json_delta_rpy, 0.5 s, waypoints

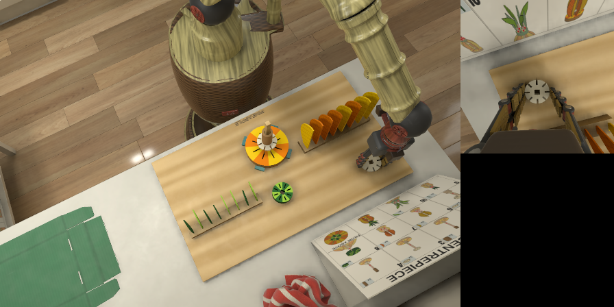R 500 395 33, 1 0 -100, 8 -100 0, 56. Camera 780 29 1028, -34 -4 -94, 12 99 -8

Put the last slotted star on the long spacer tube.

{"arm": {"position": {"x": -13.5, "y": -42.8, "z": 125.0}, "rotation": {"roll": 0.1, "pitch": 0.0, "yaw": 2.1}, "grip": 0.35}}
